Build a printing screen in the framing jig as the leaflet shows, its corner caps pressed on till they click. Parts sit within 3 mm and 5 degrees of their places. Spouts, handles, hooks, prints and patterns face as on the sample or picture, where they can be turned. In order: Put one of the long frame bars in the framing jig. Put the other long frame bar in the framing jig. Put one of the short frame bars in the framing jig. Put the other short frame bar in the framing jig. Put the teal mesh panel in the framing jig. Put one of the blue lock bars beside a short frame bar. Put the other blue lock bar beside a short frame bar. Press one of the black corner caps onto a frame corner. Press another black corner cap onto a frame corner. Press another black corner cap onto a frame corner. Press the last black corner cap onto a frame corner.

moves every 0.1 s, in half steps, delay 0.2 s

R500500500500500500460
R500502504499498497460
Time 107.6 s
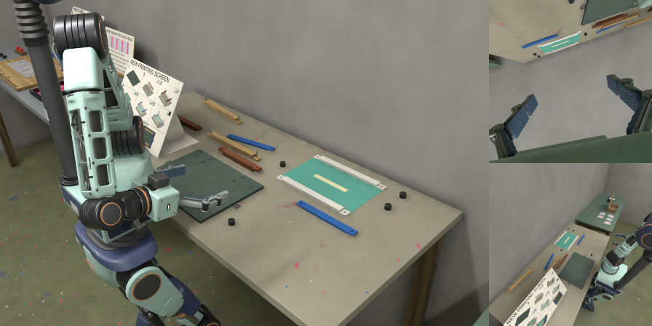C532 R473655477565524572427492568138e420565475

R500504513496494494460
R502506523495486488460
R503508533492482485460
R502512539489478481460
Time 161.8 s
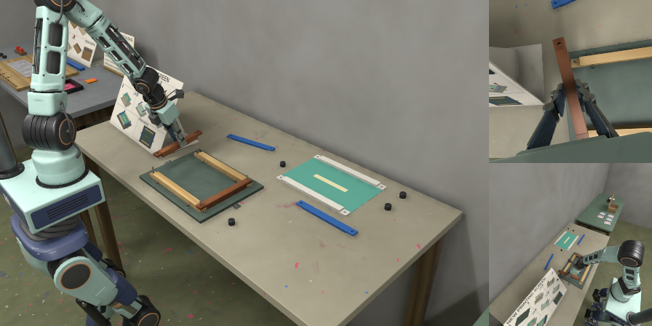C532 R435697607525593529573501432023e374560563

R491526482498512499500
R495522488
R497512494
R498506499499500502500
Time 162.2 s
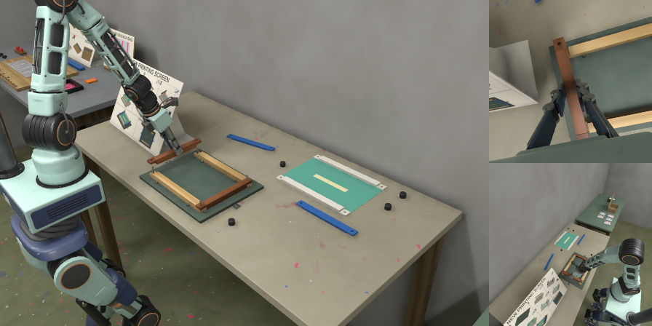C532 R433702603528593525567500426023e377560562

hold
R502500501500500500500
hold
hold
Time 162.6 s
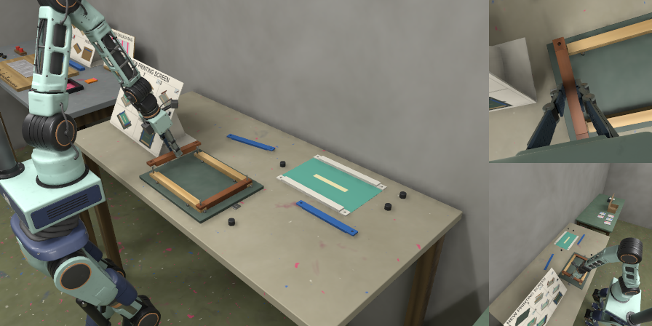C532 R433703603528593525567500426023e378560563

hold
R499502502
R501504503501498498500
R502506501
R501510498
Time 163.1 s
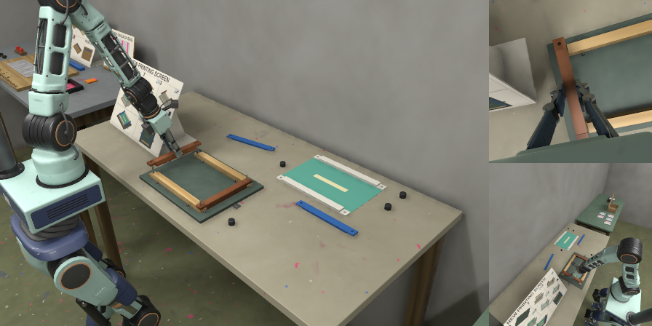C532 R433703603528593525567500426023e378561563

R500512500
R499510502
R500510500
R500510500
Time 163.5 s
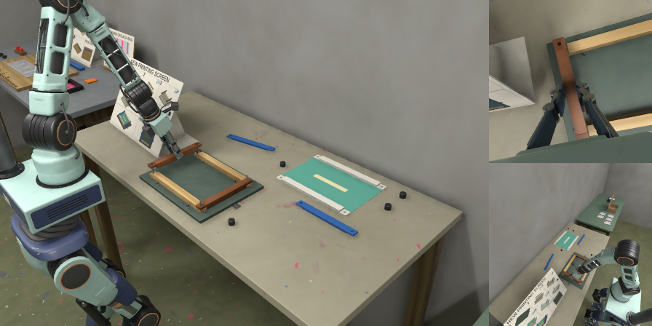C532 R433705603528593525568500426023e377562568

R500510500503500499500
R500510500
R500510500502500496500
R500510500
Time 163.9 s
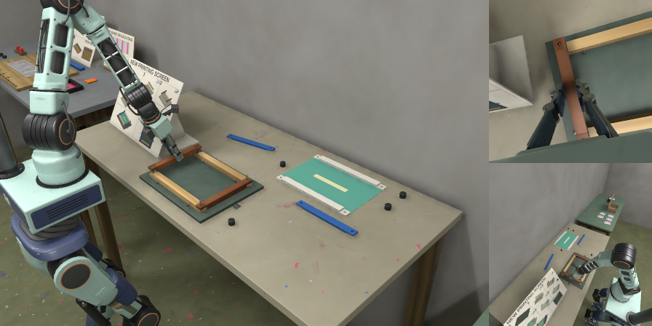C532 R433707603529592526568500426023e375564573

R500510500
R500510500
R498506499
hold
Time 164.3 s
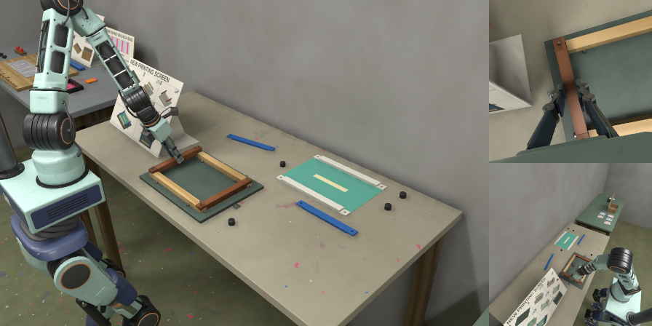C532 R433710603530592527568499426023e373567578

R497502496
R498502499499500502500
R500502500498500504500
R502504501498500504500
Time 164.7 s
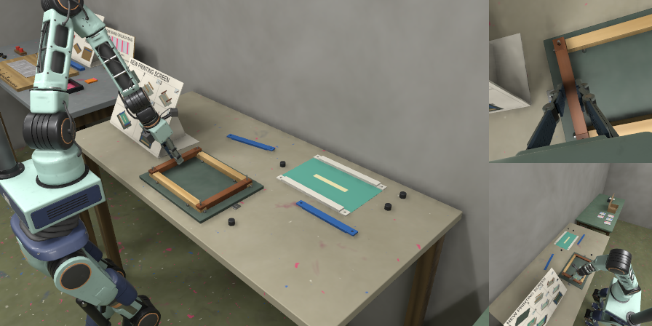C532 R433710603529592526568499426023e373567578

R502506501
R502508501
R500508500
R500508500
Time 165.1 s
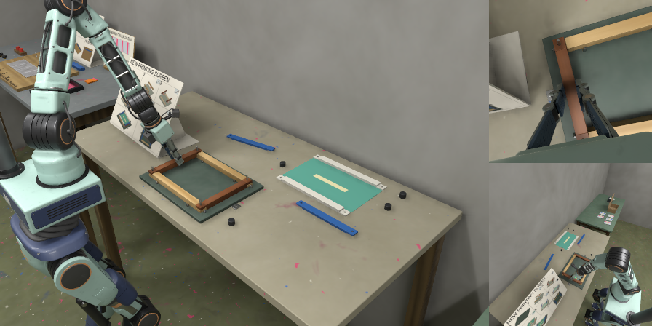C532 R433712603528593526568500426023e375568579

hold
hold
R500502500500500500510
R500502500500500500509
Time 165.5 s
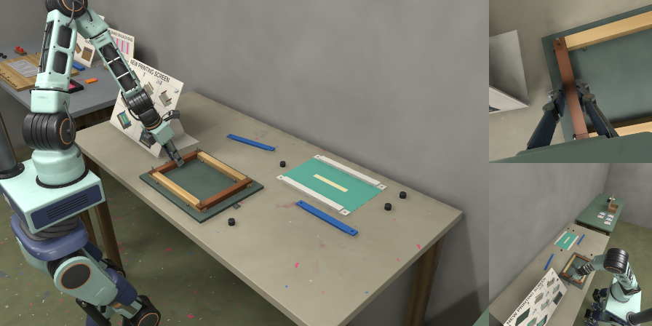C532 R433712603528593526568500426023e375569580

hold
hold
R500498500500502500500
R502484501
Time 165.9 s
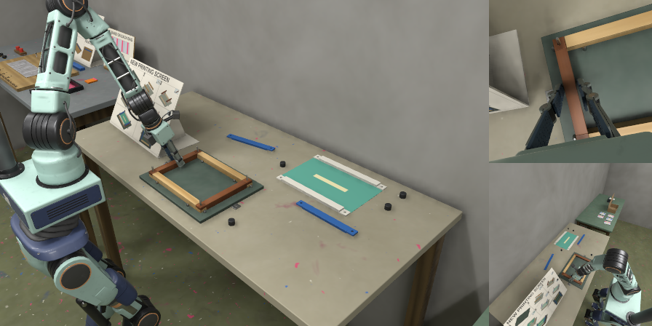C532 R433713603528593525568500426032e375569580

R509466500501506498500
R525452499500514496500
R542446497499522493500
R565452488501530489500e535476433
